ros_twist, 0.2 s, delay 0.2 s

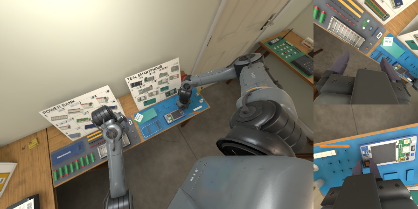R 251 -440 45, -13 6 -99, 42 91 0, 24. L 463 -30 241, 0 0 -100, 0 -100 0, 94. Base. Head -52 66. Camera 197 -47 902, 25 -32 -91, -79 -62 0

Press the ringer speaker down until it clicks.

right_twist: {linear: {x: -0.002, y: -0.009, z: -0.036}, angular: {x: -0.05, y: -0.09, z: 0.00}}
right_gripper: {position: 0.024}
left_twist: {linear: {x: 0.000, y: 0.000, z: 0.000}, angular: {x: 0.00, y: 0.00, z: 0.00}}
left_gripper: {position: 0.094}
cmd_vel: {linear: {x: 0.000, y: 0.000}, angular: {z: 0.00}}
head: {pan: 0.00, tilt: 0.00}
